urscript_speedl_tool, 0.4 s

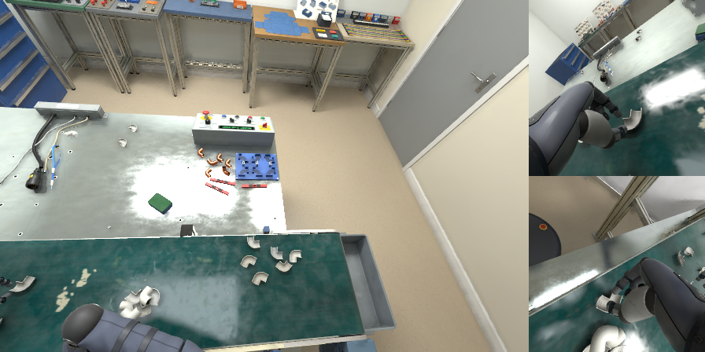R -349 820 -44, 18 97 13, -82 23 -53, 4, tips 15 33 124, 16 61 125, 6 44 74, -10 40 66, -21 39 60. L -665 820 78, -4 97 23, 28 23 -93, 6, tips 15 -32 124, 16 -62 126, 7 -44 75, -10 -40 66, -21 -39 60. Base. Camera 1011, 11 83 55, 99 -13 0

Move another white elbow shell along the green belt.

speedl(in_tool([0.002, 0.002, 0.007, 0.01, 0.00, 0.05]), a=5) # right
rq_move(244) # right
set_thumb([0.000, 0.000, 0.000]) # right
set_index([0.000, 0.000, 0.000]) # right
set_middle([0.000, 0.000, 0.000]) # right
set_ring([0.000, 0.000, 0.000]) # right
set_little([0.000, 0.000, 0.000]) # right
speedl(in_tool([0.001, 0.003, 0.007, -0.02, -0.03, -0.06]), a=5) # left
rq_move(239) # left
set_thumb([0.000, 0.000, 0.000]) # left
set_index([0.000, 0.000, 0.000]) # left
set_middle([0.000, 0.000, 0.000]) # left
set_ring([0.000, 0.000, 0.000]) # left
set_little([0.000, 0.000, 0.000]) # left
set_base([0.000, 0.000, 0.000])
